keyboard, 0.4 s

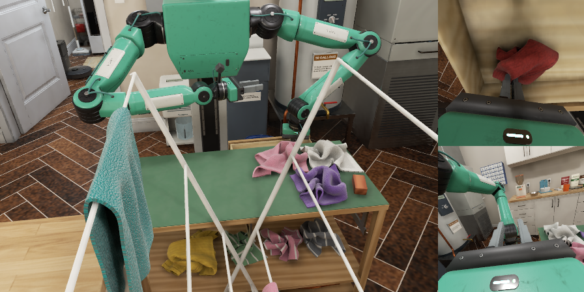R 121 483 1192, 96 0 26, 26 1 -96, 30. L 295 830 1299, -1 99 12, -99 -3 13, 4. Base. Camera 1531, -2 53 85, 100 4 0

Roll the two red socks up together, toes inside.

L> a8 r56 s20 k4 e1 x4
